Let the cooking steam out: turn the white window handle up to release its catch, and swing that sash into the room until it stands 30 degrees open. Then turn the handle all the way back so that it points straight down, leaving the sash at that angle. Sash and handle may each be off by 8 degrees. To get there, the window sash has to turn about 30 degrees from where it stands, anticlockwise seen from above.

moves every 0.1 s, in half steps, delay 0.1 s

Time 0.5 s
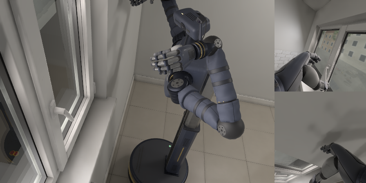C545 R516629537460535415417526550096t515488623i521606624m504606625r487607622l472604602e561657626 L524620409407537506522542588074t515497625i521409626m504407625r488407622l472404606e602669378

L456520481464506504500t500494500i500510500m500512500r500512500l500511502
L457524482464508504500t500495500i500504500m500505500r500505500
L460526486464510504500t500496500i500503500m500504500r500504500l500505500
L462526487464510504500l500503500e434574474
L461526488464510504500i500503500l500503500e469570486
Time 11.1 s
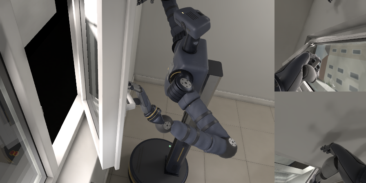C545 R516629539460534415417526550096t515488623i521606624m504606625r487607622l472604602e561657627 L495664404401491493498573432012t502453618i520416626m504435625r488434622l472432609e616710382

L506556454470498484500t509511503i501532495
L511552449471498487500i501534494
L515548442472496490500i500534493
L518544435473496488500i499533491
L522538428473496488500i498533491e511486513
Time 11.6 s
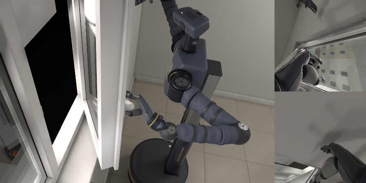C545 R515630539460534415417526550096t515488623i521606624m504606625r487607622l472604602e561657627 L497674399400501493507553416026t515472624i522426626m504435625r488434622l472432609e624693387

L525534423473496488500i498533490e509534505
L528528417474496489500e504542500
L533522411474496489500e502520501
L537516409474496489500e502502501
L535510412473496488500i499530490e502484501
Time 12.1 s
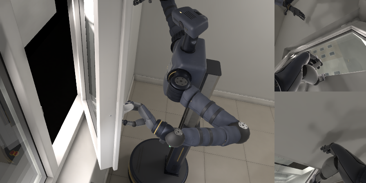C545 R514630540460534415417527550096t515488623i521606624m504606625r487607622l472604602e561657627 L500680389401509489513529405024t515472624i521431626m504435625r488434622l472432609e626696388

L533502416472496490500e501464503
L532498417473498490500l500502500e499458502
L529494427480498492500l500504500e496468500
L525492436487498495500i498529489l500505500e495478497
Ll500506500e498488499
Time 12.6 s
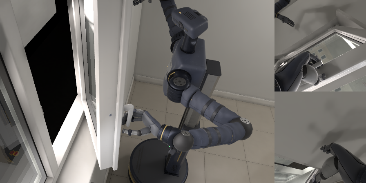C545 R514630540460534415417527550096t515488623i521606624m504606625r487607622l472604602e561657626 L504681379402516485515502401023t515472624i522432626m504435625r488434622l473428609e626688388

L522500453l499507499
L523506451l498507499
Ll498506499
L521510448t500504500i488522491m500495500r500496500l497501500
L519508456t500513500i487512494m500487500r500487500l497494501
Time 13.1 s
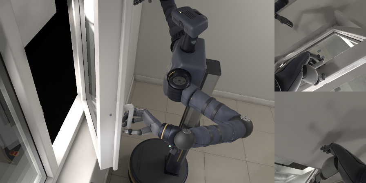C545 R514630541460534415417527550096t515488623i521606624m504606625r487607622l472604602e561657627 L504679378402516485516500401021t515472624i532436625m504435625r488434622l473431609e625687388

L516506465t500520500i488505497m500479500r500480500l498482501
L511502479t500517500i493501499r500484500l501484500
L506500492i494499500m500491500r500491500l501489498
L503500504i497499500l502494497e499506497
L497502514i499497500l502495498e497508496
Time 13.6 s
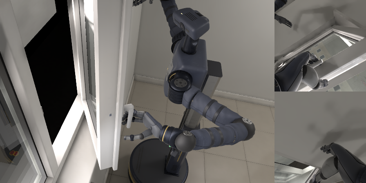C545 R515629537460535415417526550096t515488623i521606624m504606625r487607622l472604602e561657626 L505680376403515483517500401058t515492624i515426624m504414625r487413622l471411609e626686389

L497502519i501495500l502498499e499514497
L499502520i504490501l500501500e499522497
Re498500499 L512498520i506490501e501550498
L531496519500504500500i505492501e500576500
L556492514500510500500e496596503
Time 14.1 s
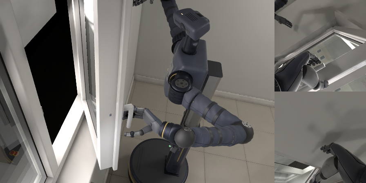C545 R515629537460535415417526550096t515488623i521606624m504606625r487607622l472604602e561657626 L506680381403516484516500401064t515494624i518416625m504413625r487413622l473413610e626693388

L573490511500516500500e489596503
L580488506501520498500i501500500e487576502
L576488506499524497500e481554497
L560490507498526499500e474540489
L543492504500522500500e470528484
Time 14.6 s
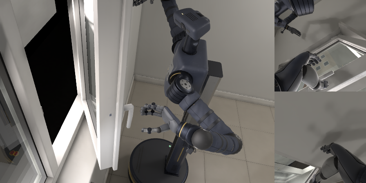C545 R516629537460535415417526550096t515488623i521606624m504606625r487607622l472604602e561657626 L524677385401515499501500400066t515494624i521413626m504413625r487413622l473414610e623715389

L521496502501514498500e481516490
L506498501
hold
hold
hold
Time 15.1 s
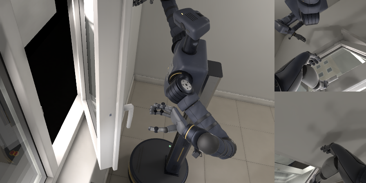C545 R516629537460535415417526550096t515488623i521606624m504606625r487607622l472604602e561657626 L530676386402516510490500400066t515494624i521413626m504413625r487413622l473414610e619720387

hold
hold
hold
hold
hold
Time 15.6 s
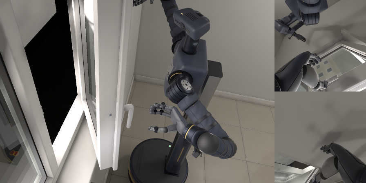C545 R516629537460535415417526550096t515488623i521606624m504606625r487607622l472604602e561657626 L530676386402516510490500400066t515494624i521413626m504413625r487413622l473414610e619719387

hold
hold
hold
hold
hold
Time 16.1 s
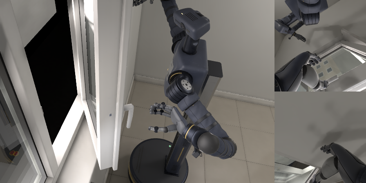C545 R516629537460535415417526550096t515488623i521606624m504606625r487607622l472604602e561657626 L530676386402516510490500400066t515494624i521413626m504413625r487413622l473414610e619719387

done
